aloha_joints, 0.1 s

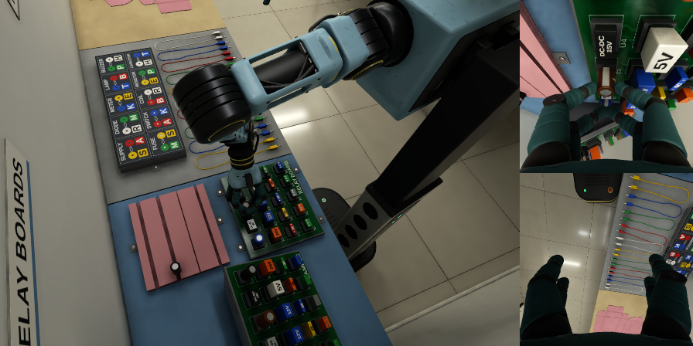R joints 96 -3 -84 69 94 -98 -18, 460 83 1183, 0 0 -100, 0 100 0, 112, tips 19 -66 131, 19 66 131, -19 66 131, -19 -66 131. L joints 24 94 -92 123 -118 62 -62, 72 418 870, -49 13 -86, -22 -98 -2, 17, tips 19 16 130, 19 -18 130, -19 -4 126, -19 6 127. Torso joints 840. Base. Camera -223 670 1684, 39 -36 -85, -55 -83 10
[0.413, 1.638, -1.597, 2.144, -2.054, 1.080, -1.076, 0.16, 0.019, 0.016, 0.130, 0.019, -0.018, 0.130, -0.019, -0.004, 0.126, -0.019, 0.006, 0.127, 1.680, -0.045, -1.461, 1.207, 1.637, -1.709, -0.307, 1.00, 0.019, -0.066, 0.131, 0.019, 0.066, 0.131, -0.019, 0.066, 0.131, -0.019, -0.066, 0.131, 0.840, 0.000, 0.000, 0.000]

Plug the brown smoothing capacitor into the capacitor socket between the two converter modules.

[0.414, 1.642, -1.596, 2.147, -2.050, 1.083, -1.079, 0.10, 0.019, 0.017, 0.130, 0.019, -0.019, 0.130, -0.019, -0.005, 0.126, -0.019, 0.007, 0.127, 1.680, -0.046, -1.461, 1.207, 1.637, -1.709, -0.307, 1.00, 0.019, -0.066, 0.131, 0.019, 0.066, 0.131, -0.019, 0.066, 0.131, -0.019, -0.066, 0.131, 0.840, 0.000, 0.000, 0.000]
